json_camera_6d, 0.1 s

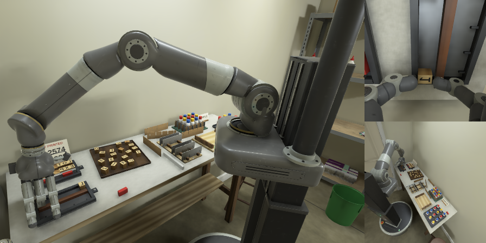R -488 266 685, -10 95 29, 65 28 -71, 25, tips 0 -25 158, 30 122 159, 0 23 160, -30 121 160. Base. Camera 571, 6 -92 -39
{"arm": {"position": [-0.488, 0.266, 0.685], "rotation": [0.757, -0.113, 0.644, 0.646, 0.285, -0.708], "gripper": 0.025, "thumb": [0.000, -0.025, 0.158], "index": [0.030, 0.122, 0.159], "middle": [0.000, 0.023, 0.160], "ring": [-0.030, 0.121, 0.160]}, "base": [0.000, 0.000, 0.000]}

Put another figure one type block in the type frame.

{"arm": {"position": [-0.488, 0.263, 0.684], "rotation": [0.757, -0.113, 0.644, 0.646, 0.285, -0.708], "gripper": 0.025, "thumb": [0.000, -0.025, 0.158], "index": [0.030, 0.125, 0.158], "middle": [0.000, 0.023, 0.160], "ring": [-0.030, 0.124, 0.158]}, "base": [0.000, 0.000, 0.000]}
